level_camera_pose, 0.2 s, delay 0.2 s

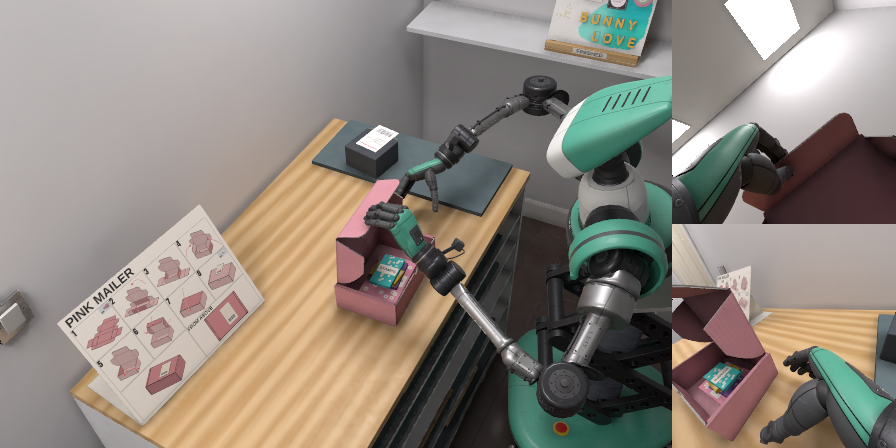R 108 1225 1347, -20 64 -74, -97 0 25, 93, tips 15 -7 124, 21 101 125, 4 100 125, -12 101 122, -27 98 105. L -2 1061 1146, -82 11 56, 2 98 -18, 0, tips 15 -42 123, 20 -54 125, 5 -52 125, -12 -50 121, -27 -50 109. Base. Camera 2173, -6 69 72, 100 8 0
R527806587480564426403500525093t500500500i500500500m500500500r500500500l500500500 L500765536418511556502598482000t500500500i500500500m500500500r500500500l500500500 B500500500

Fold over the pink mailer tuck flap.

R527806587481564426403500525092l499502499 L494775539417500556493599490000t504467481i500522489m500509495r501506497l501502499
